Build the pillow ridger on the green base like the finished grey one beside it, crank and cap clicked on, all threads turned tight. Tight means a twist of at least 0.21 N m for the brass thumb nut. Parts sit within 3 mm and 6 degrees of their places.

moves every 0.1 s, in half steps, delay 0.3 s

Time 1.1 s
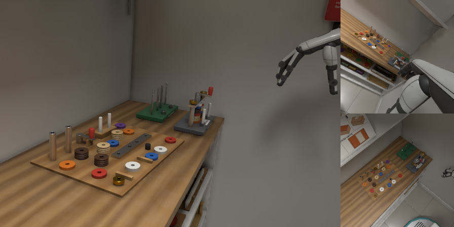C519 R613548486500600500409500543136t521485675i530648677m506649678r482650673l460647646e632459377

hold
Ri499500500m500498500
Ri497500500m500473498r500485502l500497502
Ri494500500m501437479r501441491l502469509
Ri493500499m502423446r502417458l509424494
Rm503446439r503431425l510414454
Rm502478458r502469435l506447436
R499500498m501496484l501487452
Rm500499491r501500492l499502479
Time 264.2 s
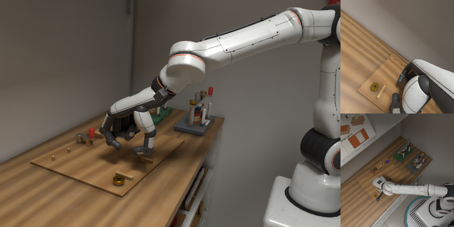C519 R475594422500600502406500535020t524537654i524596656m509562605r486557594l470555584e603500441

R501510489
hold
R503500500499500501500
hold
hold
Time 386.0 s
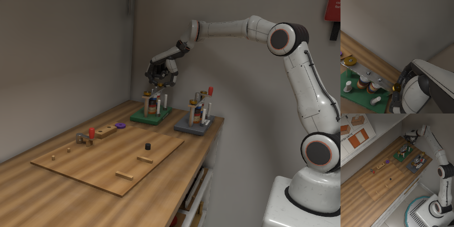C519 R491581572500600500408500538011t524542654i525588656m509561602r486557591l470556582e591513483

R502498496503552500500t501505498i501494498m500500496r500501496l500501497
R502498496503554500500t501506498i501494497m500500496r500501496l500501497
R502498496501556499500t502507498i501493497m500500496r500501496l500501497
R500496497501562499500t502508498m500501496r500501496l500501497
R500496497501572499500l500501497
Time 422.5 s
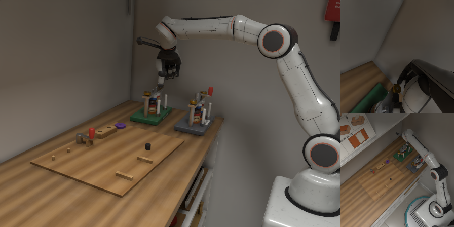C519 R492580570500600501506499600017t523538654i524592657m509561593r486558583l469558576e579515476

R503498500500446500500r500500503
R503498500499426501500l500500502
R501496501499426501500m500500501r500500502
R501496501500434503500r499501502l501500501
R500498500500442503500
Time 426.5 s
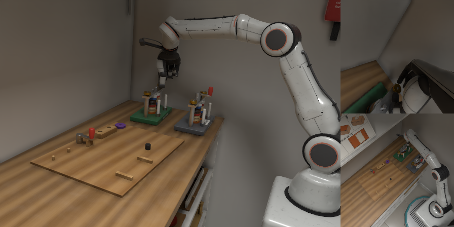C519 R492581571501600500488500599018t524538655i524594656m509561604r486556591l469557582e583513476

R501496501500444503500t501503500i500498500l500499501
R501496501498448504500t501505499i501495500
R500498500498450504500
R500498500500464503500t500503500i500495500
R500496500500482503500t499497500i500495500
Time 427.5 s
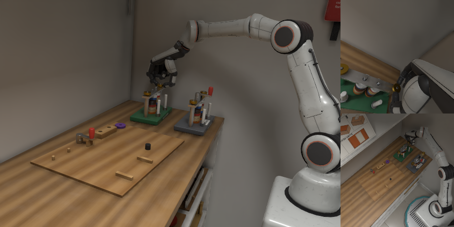C519 R491581571500600501415500552014t524540655i525589657m509562605r486557593l469555584e591511481

R502496496500554500500t501505498i501494497m500500495r500500496l501501497
R502496496501558499500t501506498i501493497m500500496r500500496l501501497
R502496496503560497500m500500496r500501496l501501497
R500496497503570497500t501508498i501492498m500500496r500501496l500501497
R500496497501582499500t501507498i501493498m500500496
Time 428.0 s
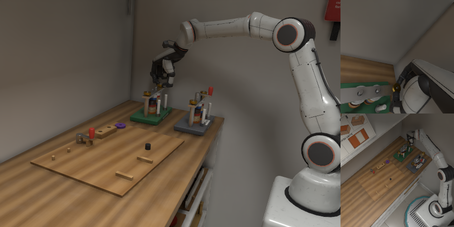C519 R492581571499600499446500584011t524542654i525588656m509562598r486557588l470557579e590510476

R500496497501564499500t501503499i501497499m500500499r500500499l500499500
R499496499503534497500t501500499i500501499m500500503r500499502l500499502
R499496499t501499499i500502499
R499498499500502497500t501499499i500502499l501500501
R501496499t500498500i499502500
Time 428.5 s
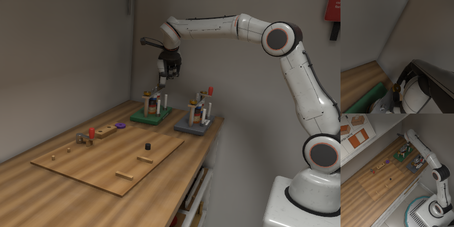C519 R492581570499600500501500600011t523542654i525587656m509562593r487558583l470558576e581514476

Rt500498500i500503500
R503498500500500500500t500498500
R501500499500498500500t500500501i499503500m500500504r500500503l500499502
R501500499500492500500i499502501m500500507r499501505l500498504
R503498500500466500500m500500507r499501505
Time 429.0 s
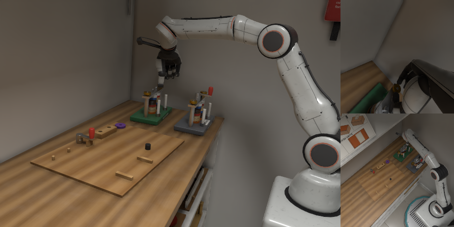C519 R492580570500600501506499600017t524538654i525591655m509562596r487557586l470557578e580515476

R501498501500436500500m500500505r499501504l501499503
R501496501499424501500i500501500r500500503l500500503
R501496501500428503500
R501496501500436503500r500500502
R503498500500444503500
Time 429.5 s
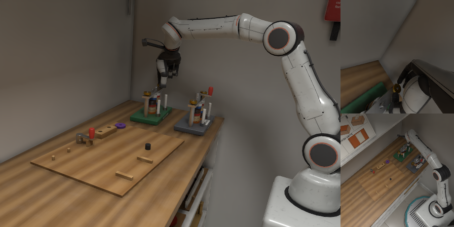C519 R492581571501600500480500598018t524539655i524594656m509562604r486557591l470555582e585512475

R501498501500446503500t501505500i501495500
R501496501500446503500
R500496500498456504500i500495500
R500496500498472504500t500498499i500495500
R500498500499488501500i500495500
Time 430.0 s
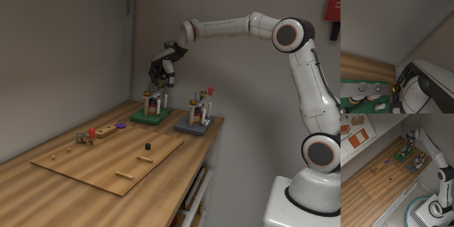C519 R491581571501600501427500569016t524540655i524594656m509562605r486557594l469555584e591510478

R503498500499502501500t499500499i500499499
R503498497499518501500t500505499i501497498m500500498r500500497l501500498
R504498496500536500500t500508498i501494497m500500495r500500496l501501496
R503498497500548500500t501508498i501493497r500500496
R502498496500554500500t501508498i501491497m500500495r500500496l501501496
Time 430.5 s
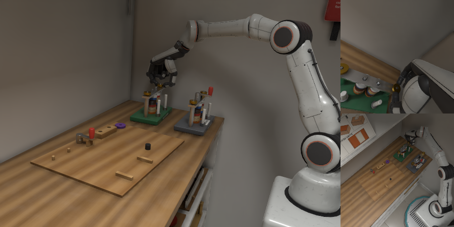C519 R491581571500600500415500553013t524540654i525588657m509562605r486557594l469555584e591511480

R502498496501556499500m500500496r500500496l501501497
R502498496501560499500m500500496r500501496l501501497
R502498496501566499500t501508497m500500496r500501496l500501497
R500498497503574497500m500500496r500501496l500501497
R500498497503576497500t501506498i501494498m500500498r500500498
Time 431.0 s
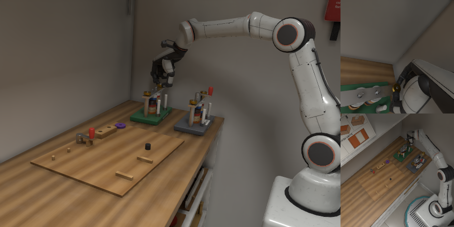C519 R492581571499600499444500583011t524542655i525587656m509562598r486557588l470557579e590510476

R500498497503552497500t500502499i500498499m500500501r500500501l501500501
R500498497500524497500t501500500i500501500m500500503r500500503
R500498500t501499500i500502500r500500502l500499502
R500498500t501498500i500502500
Rt501498500i500503500
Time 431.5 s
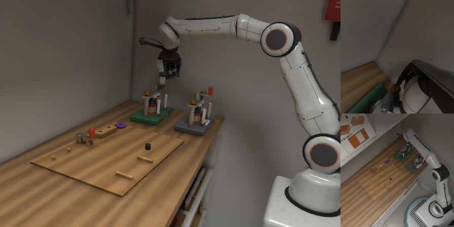C519 R492581570499600501503499600012t523542655i525587657m509562594r486558584l470558575e581514476

Rt500497500i499503500
hold
Rt500499500i500503500m500500503r500500503l501500502
R501498499500498500500t501501500m500500506l501498504
R501498499500494500500m500500507l501498504
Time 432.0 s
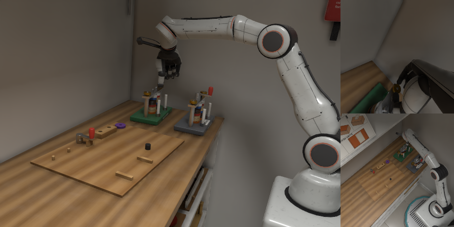C519 R492580570500600500506500600017t524539655i525591657m509562596r486558586l469557577e579515477

R503498500500474500500m499500505r499500503l500499504
R503500500500442500500t500501500m499500503r499500503
R503496500501424501500m500500502r500500503l500500502
R501496501500426503500r500500503l500500502
R501496501500434503500r500499502
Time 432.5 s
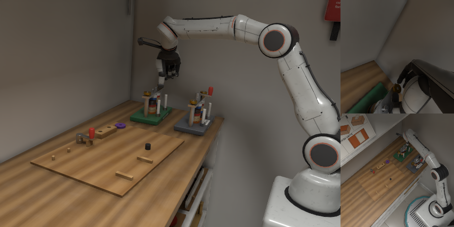C519 R491581570500600500497500600018t524538655i525594657m509562603r486558589l470555582e581514476

R501498501500442503500
R501496501500446503500t500504500i500495500
R501496501500446503500t500505500i500494500l501500500
R501496501498452504500i500494500
R500496500498468504500t500498500i501494500
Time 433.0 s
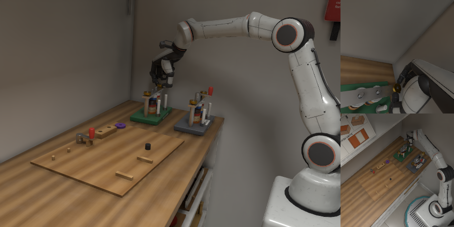C519 R491581571501600501436500577018t524539655i525594657m509561605r486557594l469555585e590510476

R500498500499486501500t500500499i501497498
R501498499499500501500t500504498i501495497m500500496r500501497l500501497
R503498497499514501500t500507497i501495496m500499495r500500496l501500496
R503496497500532500500t500503499i500498499r500500496l501501496
R503496497500548500500i500497499m500500495r500500496l501501496
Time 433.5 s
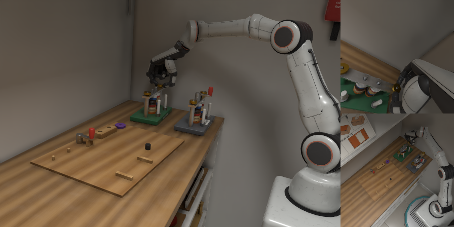C519 R491581571501600501414500550013t525541655i525588657m509561605r486557594l470555585e591511481

R503496497501554501500t501503499m500500495r500500496
R502496496503556500500t501504498i501495498r500501496l500501497
R502496496501560499500t501505498i501494497m500500496r500501496l500501497
R502496496501564499500t501506498m500500496r500501496l500501497
R500496497503572497500i501493497m500500496r500501496l500501497
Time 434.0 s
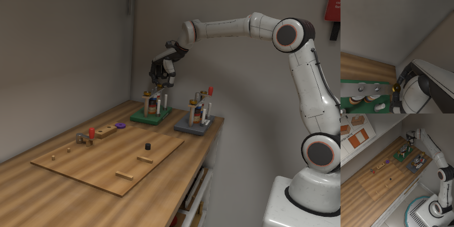C519 R492581571499600499434500575012t524542654i525588657m509561597r486557587l470557579e591510477

R500496497503578497500t501505498i501495498m500501498
R500496497503558497500t501502499i500498499m500500501r500500501l500500501
R499496499500530497500t502500500i500501500m500500502
R499496499t502499500i500502500
Rt502499500i500503500m500500501r500500501
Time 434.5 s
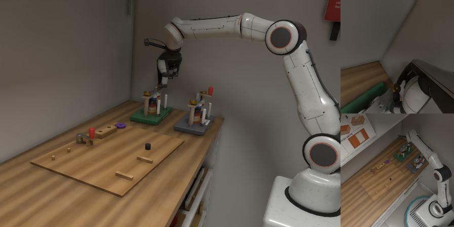C519 R492581571499600500493500600011t522542654i525587656m509561592r486559582l469559574e583513475

Rt501498500i500503500
Rt500497500i499503500
hold
Rt500500499i500502500m500500504r500499503l501499503
R501498499500496500500t501501500i500502500m500500508r500499506l501498505
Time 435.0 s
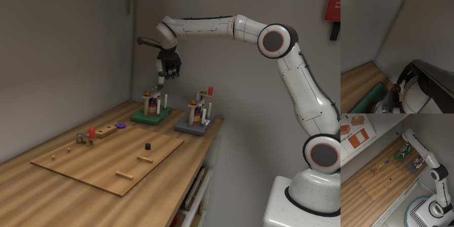C519 R492581570500600500506500600015t524539654i525591656m509561594r486558584l469558576e580515477

R501498499500482500500m500500509r500499506l501498505
R503498500500450500500t500501501m500501506r499501505l500499505
R503496503500426500500m500501504r499500503l500500502
R501496501500426503500r500500503l500500502
R501498501500432503500l501500502
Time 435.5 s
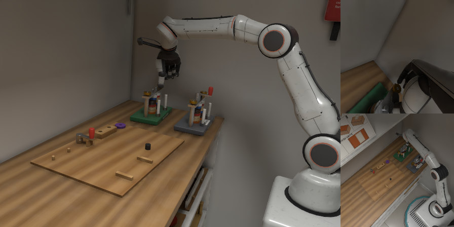C519 R491581570500600500500500600018t524538654i524594656m509561601r486557589l470556580e581514476

R503498500500440503500
R501496501500444503500t500502500i500498500
R501496501500446503500t500505500i500495500
R501496501500448503500
R500496500498464504500t501500500i500495500
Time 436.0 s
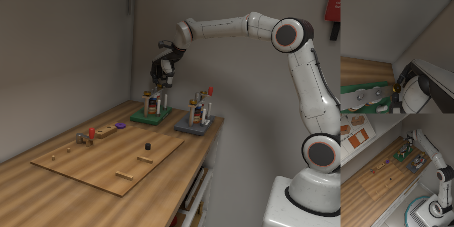C519 R492581571502600501435501576018t524539655i524594656m509562605r486557594l470556585e591510477

R500496500498480504500t500498499i501495500
R501498499499496501500t500499499i500499500
R501498499499508501500t500503499i501498499m500500499r500500499l500500499
R503498497500526500500t500506498i501495497m500500495r500500496l500500496
R503498497500544500500t501508497i501493496l501500496
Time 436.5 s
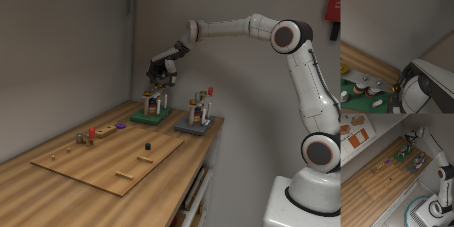C519 R491581571500600501414500550014t525540655i525589657m509562605r486557594l470556585e591511481

R502498496500554500500m500500495r500500496l501501496
R503496497501556499500t502508498i501492498m500500496r500500496l501501496
R503496497503558500500m500500496r500500496
R502496496503562500500m500500496r499501496l500501497
R502498496501572499500i501493497m500500496r499501496l500501497
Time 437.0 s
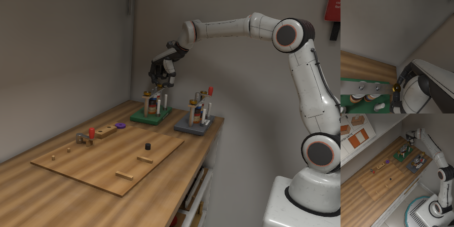C519 R491581571500600499432500573011t523542654i525588655m509562600r486557589l470556580e591510477

R502498496500580497500m500500496
R500498497503566497500t502504499i501497499m500500499r500500499l501500500
R497498497503536497500t501500500i500501501m500500503r500500502l500499502
R497498497500514497500t503499500i500502500
Rt502499500i499502500m500500502
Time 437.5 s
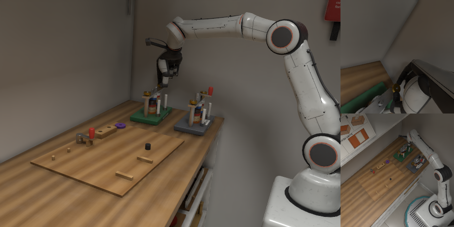C519 R492581571499600499489501599010t522542654i525587656m509562593r486558583l470558575e584512475

Rt501498500i500502500l501500500
Rt500497500i500503500
Rt500496500i500503500
Rt500499500i499504500m500500503r500500503l500500502
Rt501501500m500500506r500498504l501498504
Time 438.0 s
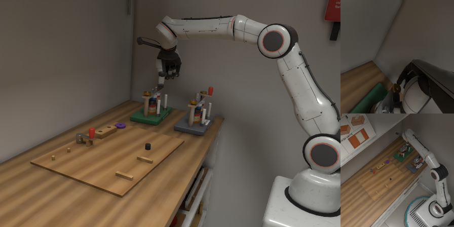C519 R492581570499600500506500600014t522540654i525589657m509562596r486557585l469557577e580515476

R503498500500496500500m500500507r500498504l501498504
R503498500500486500500t501501500m499500506r500500503l501498504
R501498501500456500500r500500503
R501498501500428500500t501500500l500500502
R503498500501424501500m500500501r500501502l500501502
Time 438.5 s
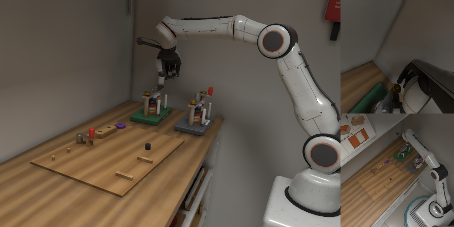C519 R492581570500600500505500600018t523539654i524594657m509562602r486556589l470555581e580515476

R501496501500432503500r500501502
R501496501500442503500
R501496501500444503500
R501498501498448504500
R501498501497448503500
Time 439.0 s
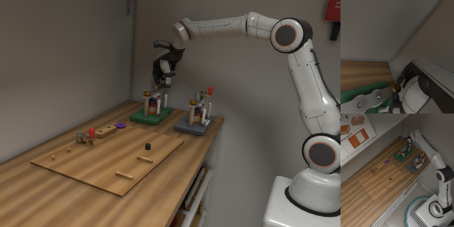C519 R491581571502600501445500584018t524539654i524595657m509561605r486557593l470556585e590510476

R500498500499446501500
R499496499500446503500
R500498500498458504500
R500498500497478503500
R501498499499492501500
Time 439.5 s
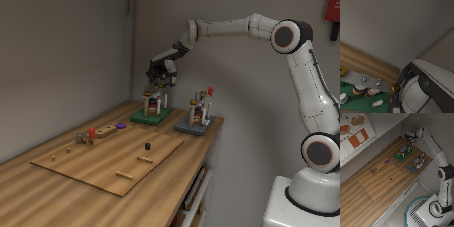C519 R491581571501600501414501551018t524539654i524595657m509561605r486557594l470556585e591512481

hold
hold
hold
R500500497
R500502494t500503500i500497499
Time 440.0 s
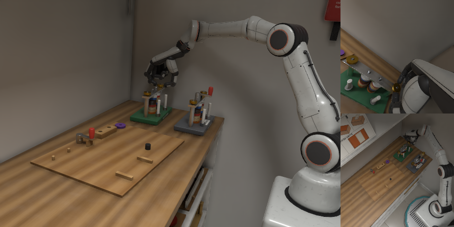C519 R491581571500600501405500531018t524539654i524595657m509561605r486557594l470556585e590514485

Rt500505500i500494499
hold
Rt500498500i501495500
R501498499500502500500t500498500i500499500
Rt501506497i501493497m500500498r500501498l500500498
R501498499t501515494i502486493m500500495r500500496l501500496
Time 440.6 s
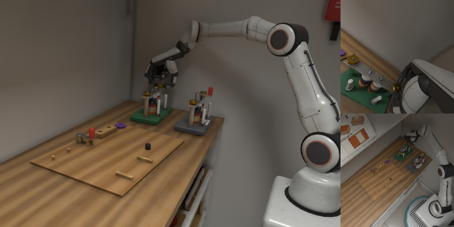C519 R491581571500600501405499532013t524542655i525591656m509561605r486557594l470556585e590514485

R501498499500506500500t502515494i503486493r500500496
R501496499500514500500t501514495i502486494m500500495r500500496l501501496
R503496497500522500500t502516495i503485494m500500496r500500496l501501496
R503496497500528500500t502518494i503484493m500500496r500500496
R501496499501530501500t503519492i504482491m500500496r499501496l500501497
